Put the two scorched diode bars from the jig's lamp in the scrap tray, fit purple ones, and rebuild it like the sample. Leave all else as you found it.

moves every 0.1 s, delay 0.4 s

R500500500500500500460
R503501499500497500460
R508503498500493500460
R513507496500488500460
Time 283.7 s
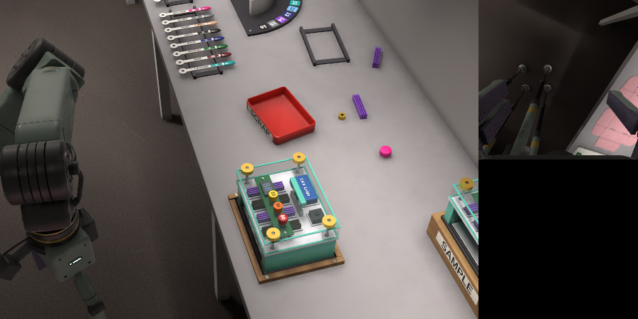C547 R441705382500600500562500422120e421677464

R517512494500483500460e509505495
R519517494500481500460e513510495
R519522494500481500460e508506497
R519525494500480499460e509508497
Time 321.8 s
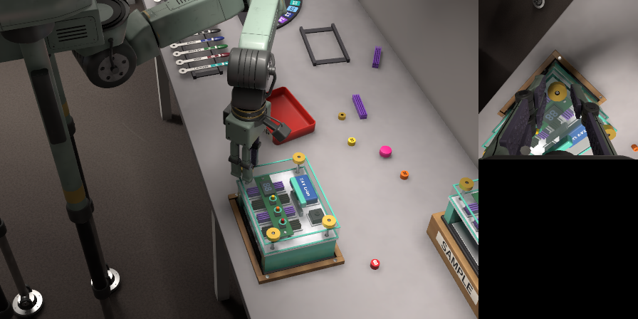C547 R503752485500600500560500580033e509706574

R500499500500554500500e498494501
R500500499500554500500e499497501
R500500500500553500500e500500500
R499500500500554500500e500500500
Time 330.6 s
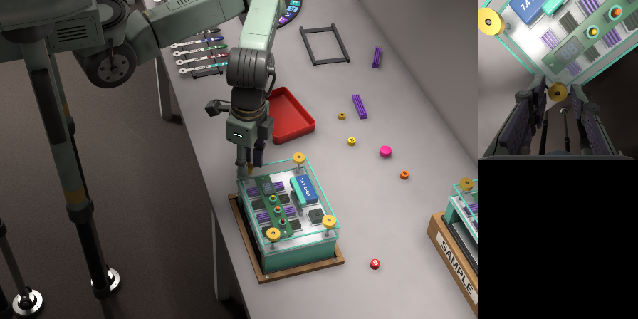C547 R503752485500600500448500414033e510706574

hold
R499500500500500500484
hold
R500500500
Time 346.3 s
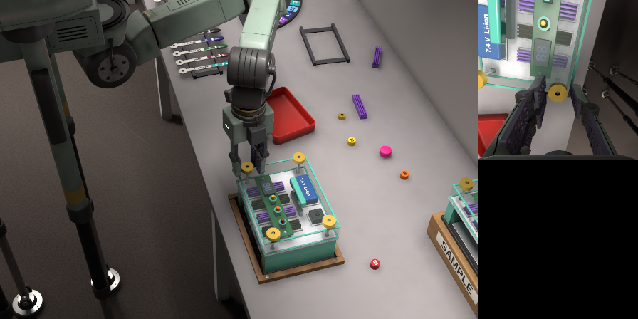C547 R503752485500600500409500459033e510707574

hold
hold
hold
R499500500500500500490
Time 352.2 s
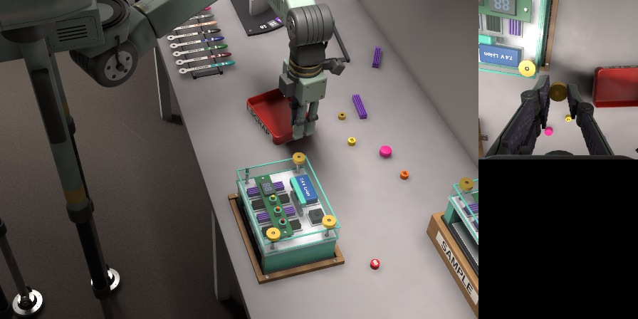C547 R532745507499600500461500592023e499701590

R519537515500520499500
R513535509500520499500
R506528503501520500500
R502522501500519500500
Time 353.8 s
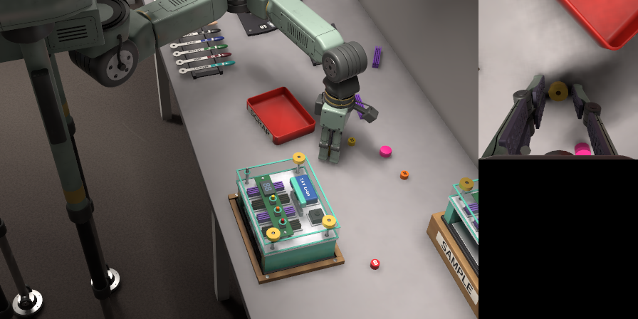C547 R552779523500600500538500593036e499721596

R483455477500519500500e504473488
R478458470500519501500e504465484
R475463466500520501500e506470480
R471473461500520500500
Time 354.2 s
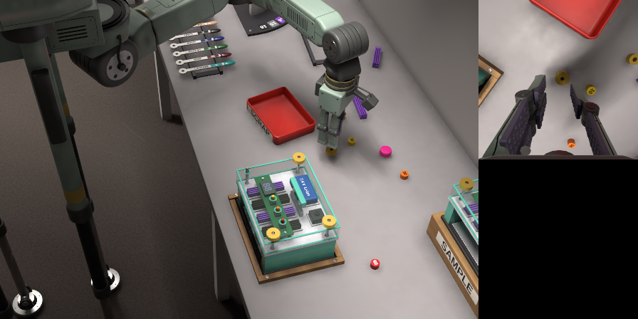C547 R550763521500600500558500582033e499715595

R471484460500519500500
R474494464500519501500
R480504472500519501500
R489515484500519500500
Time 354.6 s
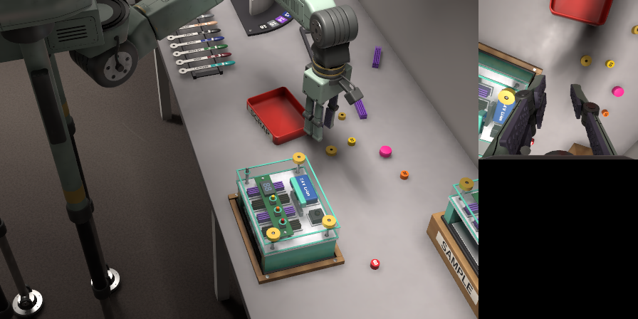C547 R540746507500600500579500561033e501702588

R495523493500519500500
R499520499499516501500
R500513500499512501500
R500506501500507500500
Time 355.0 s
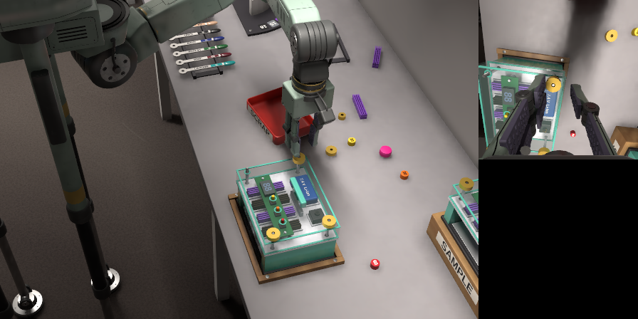C547 R530745493500600500593500536033e505700579

R500502500
hold
hold
hold
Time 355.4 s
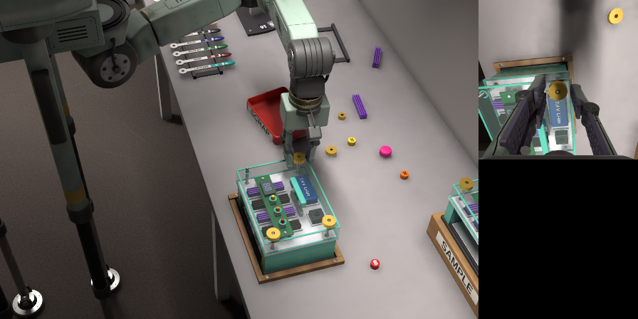C547 R529752492500600500599500515033e507706579

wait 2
R500500500500520500500
R500500500500541500500e499496501
R500500500500550500500
R500500500500550500500
R500501500500549500500e500501500
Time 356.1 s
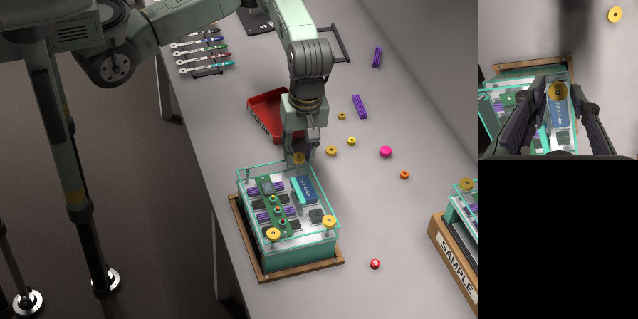C547 R529753492500600500599500514033e507706579

R500500500500550500500e498494501
R499499500500550500500
R500500500500550500500e501504500
R500501500500550500500e499495499
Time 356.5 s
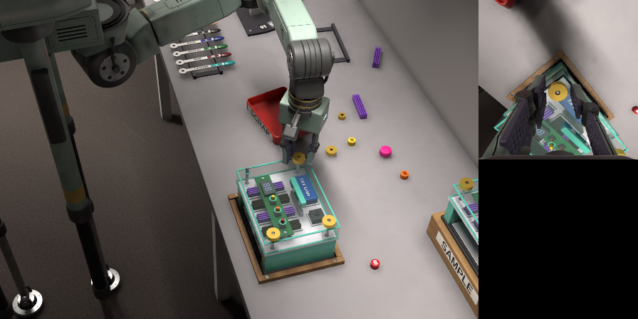C547 R529753492500600500587500451033e508707579

R500500500500550500500
R499499500500550500500
R500500500500551500500e500500500
R500501500500550500500e498493501
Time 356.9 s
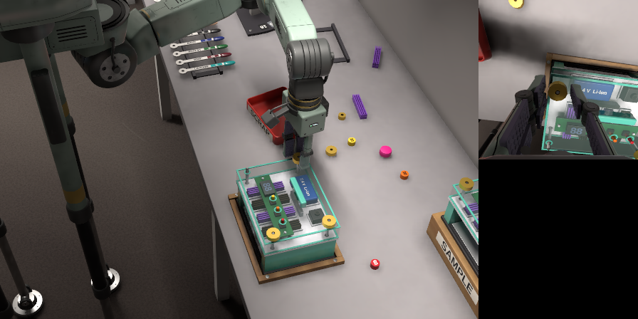C547 R529753492500600500531500405033e508707579

R500500501500546500500
R500500500500528500500
R500500500500510500500
hold
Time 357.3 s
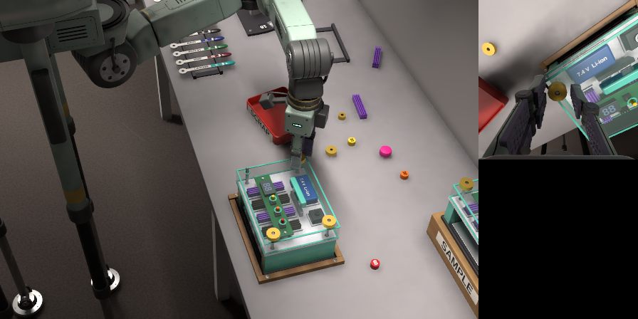C547 R529753492500600500459500409033e507707579

R500500500500500500484
hold
hold
hold
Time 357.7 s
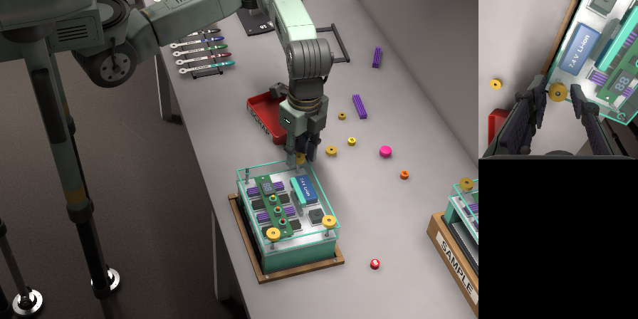C547 R529753492500600500424500435033e507707579

hold
hold
hold
R499500500500500500490
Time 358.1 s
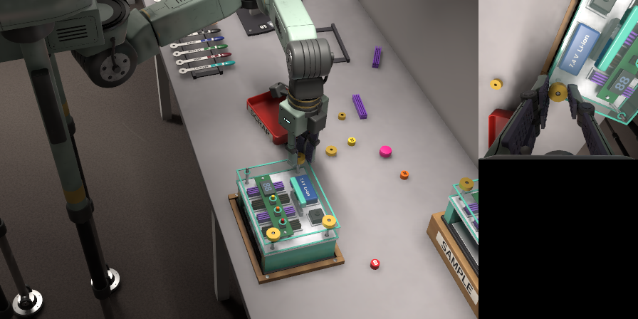C547 R529753492500600500424500435024e507707579

R499500500500496500500
R499500500500478500500
R500500500500458500500
R500500500500447500500
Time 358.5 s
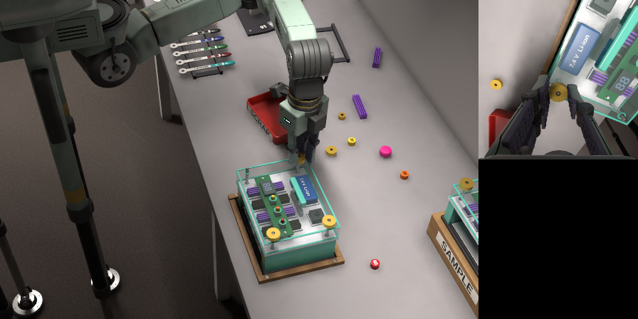C547 R529753492500600500424500436024e507707579

R500500500500445500500
R500500499500446500500
R500500499500446500500
R500500499500446500500
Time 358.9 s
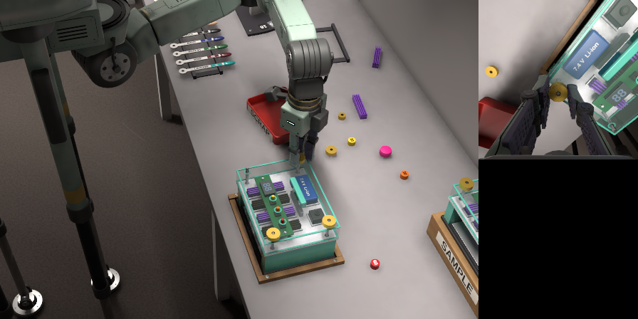C547 R529753492500600500447500415023e507705579

R500500500500446500500
R500500500500446500500e498496500
R500500500500446500500
R500500500500446500500e500500500
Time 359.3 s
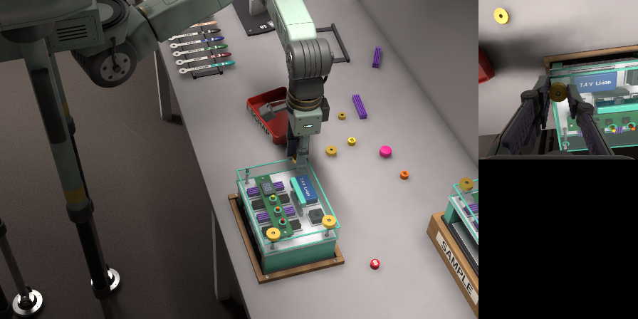C547 R529753493500600500524500403023e505698579

R500500500500447500500e501502501
R501500500499446500500e500501501
R501500500500445500500e500502501
R501500500500446500500
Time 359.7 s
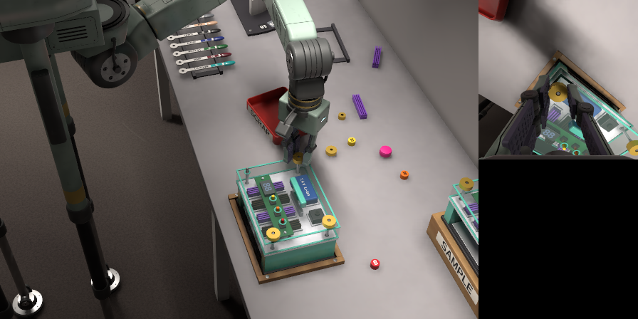C547 R529753493500600500587500450023e503694579

R500500500500446500500e499499501
R500500500500445499500e501502501
R500500500500446499500e500500501
R500500500500447500500e500502501
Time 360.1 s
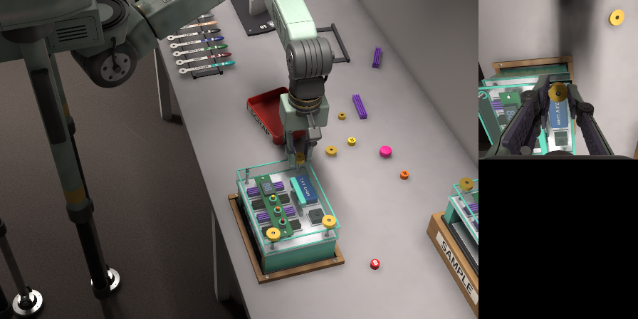C547 R529753493500600500596500528023e504695579

R500500500500445500500
R500500501500446500500e499498500
R500500501500445500500e501502500
R500500501500446500500e500500500
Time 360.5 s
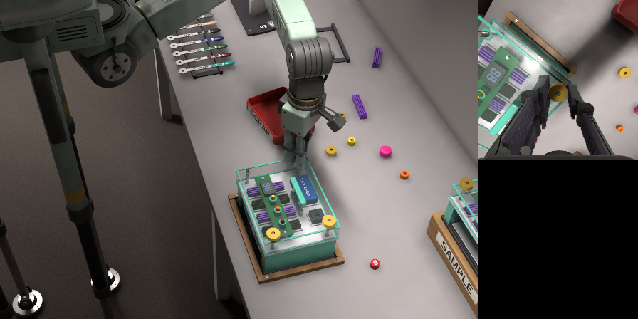C547 R529753493500600500548500588023e503694579

R500500500500447500500e501502500
R500500500500447500500
R500500500500450500500e496489499
R500500501500468500500
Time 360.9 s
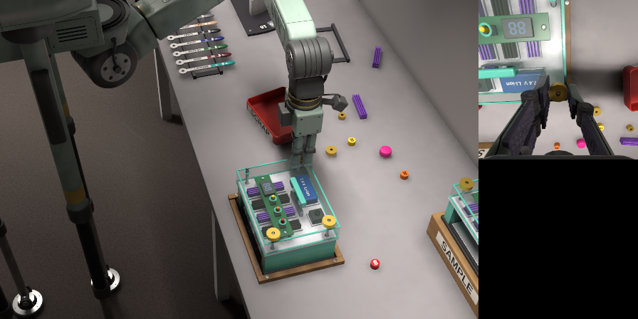C547 R529753493500600500469500595023e503694579

hold
hold
hold
R500500500500500500510
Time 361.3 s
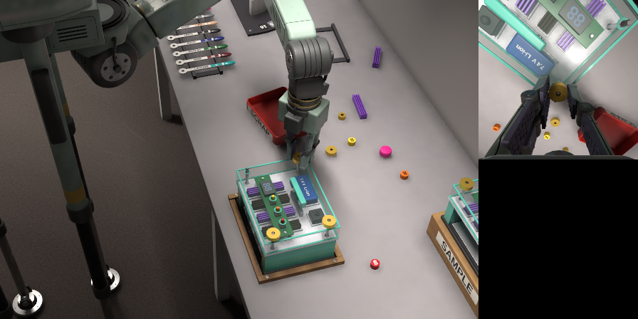C547 R529753492500600500412500547023e503692579

hold
hold
hold
hold
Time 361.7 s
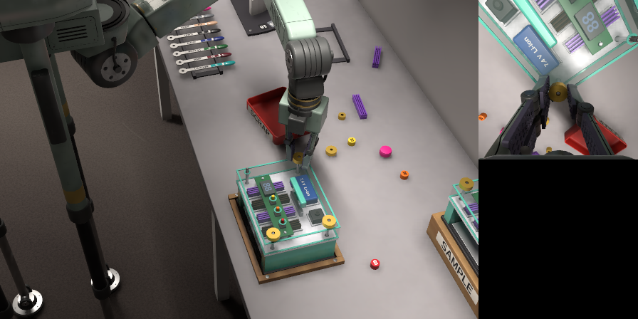C547 R529753492500600500407500537023e502691579

hold
R500500500500512500500
R500500501500533500500
R500500501500548500500
R500500500500554500500e507519500
